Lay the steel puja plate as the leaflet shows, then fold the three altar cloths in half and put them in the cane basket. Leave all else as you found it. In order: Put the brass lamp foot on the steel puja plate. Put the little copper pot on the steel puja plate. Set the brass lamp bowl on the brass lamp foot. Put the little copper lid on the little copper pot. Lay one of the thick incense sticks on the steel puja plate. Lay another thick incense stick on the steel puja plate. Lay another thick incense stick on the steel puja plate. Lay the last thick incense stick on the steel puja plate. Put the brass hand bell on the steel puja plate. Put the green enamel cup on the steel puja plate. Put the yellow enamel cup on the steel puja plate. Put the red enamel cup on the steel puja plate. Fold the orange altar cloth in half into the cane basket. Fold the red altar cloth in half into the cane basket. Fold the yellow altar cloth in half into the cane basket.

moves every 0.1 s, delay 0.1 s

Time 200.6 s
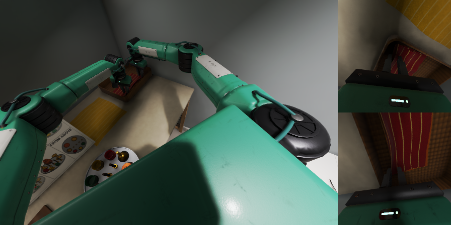C558 R447638422495600503410494544017e524569364 L428639380494600502401494516017e401570292 E468557

R501475497 L501475497500500499500
R500474498 L499475497
R500474497 L499475498
R500475497 L500475498
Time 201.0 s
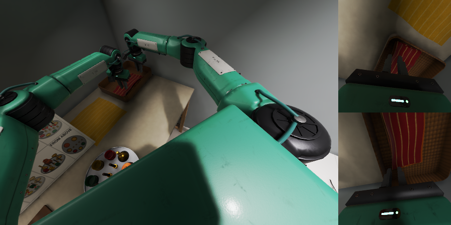C558 R447626421495600502410495544017e526564365 L428627380495600502401495516017e399564291 E468557

R500478498 L500478497
R499482497 L500483497
R499487497 L499487498
R500492498 L499491498
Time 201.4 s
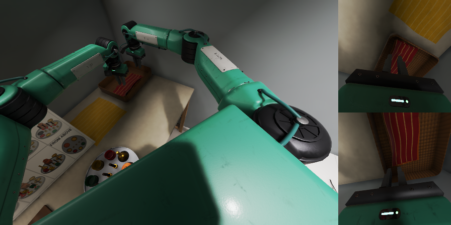C558 R447620421495600502410495544017e526560365 L428621380495600502401495516017e398560291 E468557

hold
R500497498
R500498498
hold
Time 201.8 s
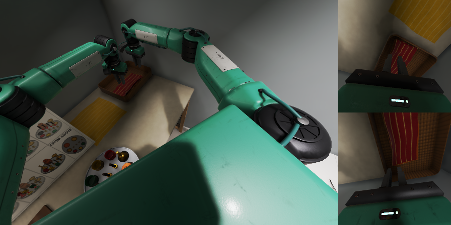C558 R447619421495600502410495544017e526559365 L428620379495600502401495516017e398560291 E468557

L500499498500499500504
L498499494500497500500
L497499490500495499510
L495499485500491499500
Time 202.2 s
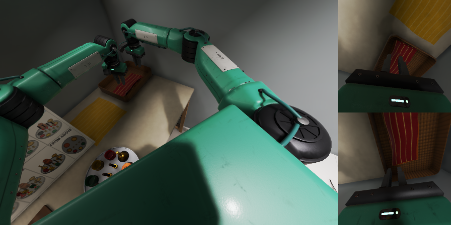C558 R447619421495600502410495544017e526559365 L427620377496600502401496510028e396560290 E468557

L494499480500488499510
L492500477500486499500
L492501475500485498509
L492502474499484498500
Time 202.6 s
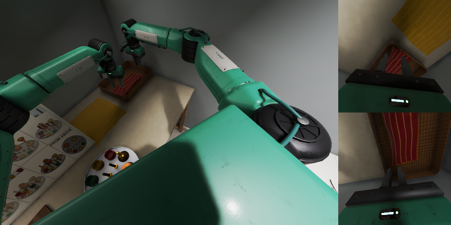C558 R447619421495600502410495544017e526559365 L424621367497600501401498488047e386561284 E468557

L492502474499484498509
L492502474499484498500e481510483
L493503474500484499510e482510483
L493504474500484499500e483505484
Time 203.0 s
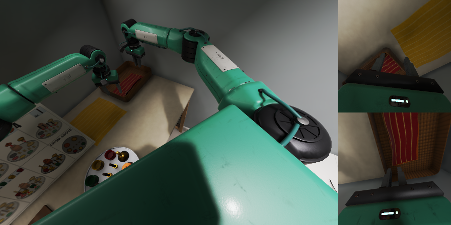C558 R447619421495600502410495544017e526560365 L421623358499600500406499467066e377564276 E468557

L493504473500485499509e483505483
L493504472499485499500
L494506472499484500510
L495509472500484500500
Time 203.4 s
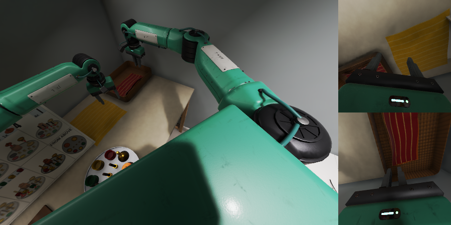C558 R447619421495600502410495544017e526560365 L418625345500600500418500443085e369565268 E468557

L496511471500484500509
L495512471500484500500
L495513473500484500510
L495515476500484500500
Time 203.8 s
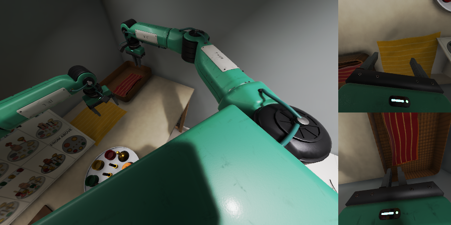C558 R447619421495600502410495544017e526560365 L416631333500600501434500425104e363569259 E468557

L495517478499485499503
L495519481499488500500
L495522483500490500500
L496523487500492500500
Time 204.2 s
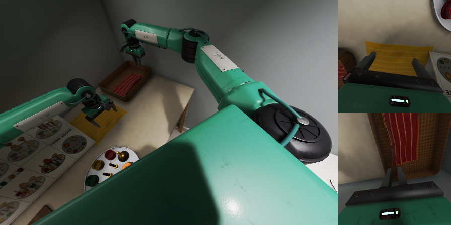C558 R447619421495600502410495544017e526560365 L413641326500600500449500414107e360574252 E468557

L497523490500495500503
L498518493500497500500
L499512495500497500500
hold
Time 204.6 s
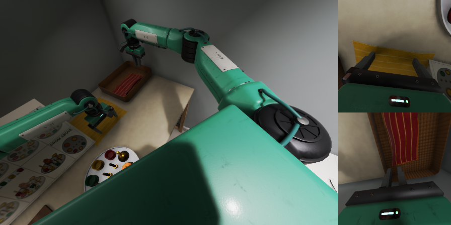C558 R447619421495600502410495544017e526560365 L413648323500600500453500412110e359578249 E468557

L500501499
hold
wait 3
L501498500
hold
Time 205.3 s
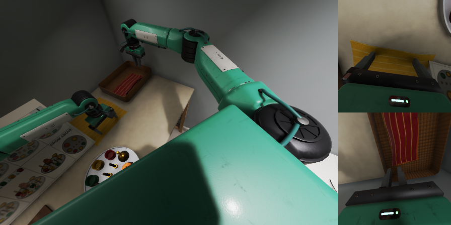C558 R447619421495600502410495544017e526560365 L413648323500600500453500412110e359578249 E468557

hold
hold
L500502500
L500504500
L501505499
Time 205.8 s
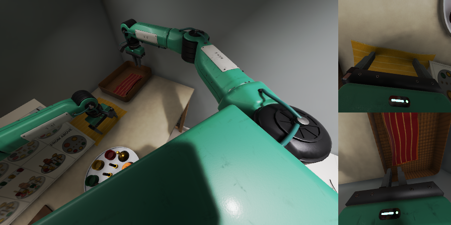C558 R447619421495600502410495544017e526560365 L413649323500600500453500412110e359578249 E468557

L501504499
L501504499
L500504499
hold
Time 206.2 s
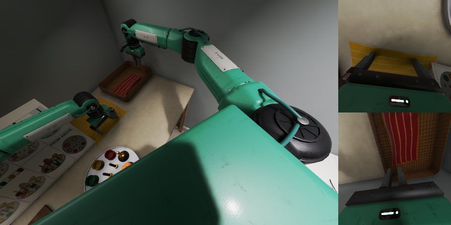C558 R447619421495600502410495544017e526560365 L413651323500600500453500412110e360579249 E468557

L500502499
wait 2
L501502500
L502502500
L504502501
L505502503500499500500
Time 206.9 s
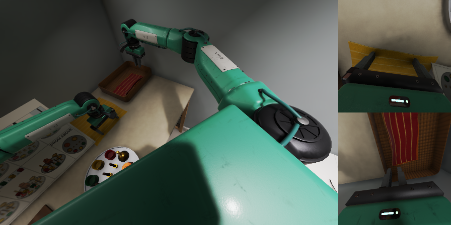C557 R447619421495600502410495544017e526560366 L413651324500600500453500412110e360580250 E468557

L507502503
L507502503500499500500
L507502503500499500500
L507502503500499500500
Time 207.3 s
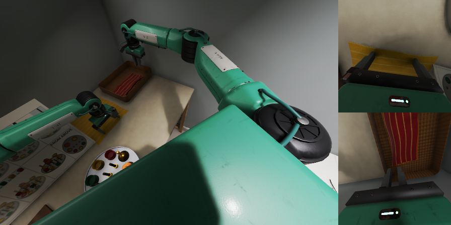C557 R447619421495600502410495544017e526560366 L415651326500600500455500411110e361580252 E468557

L507502503500499500500
L506502503
L505502502500499500500
hold
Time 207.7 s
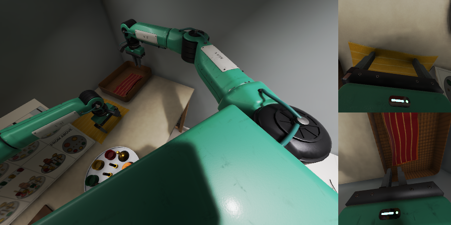C557 R447619421495600502410495544017e526560366 L417651327500600500456500410110e363580254 E468557

hold
L502502500
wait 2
L504502500500499499500
L507502500
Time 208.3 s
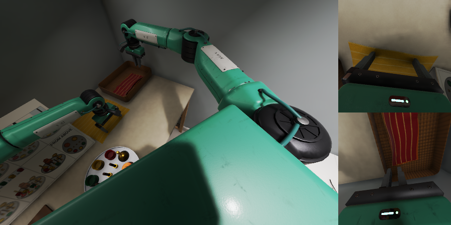C557 R447619421495600502410495544017e526560366 L418651327500600500457500410110e363580254 E468557

L511502500500498500500
L514502500501497500500
L516502500500497500500
L518502501500496500500
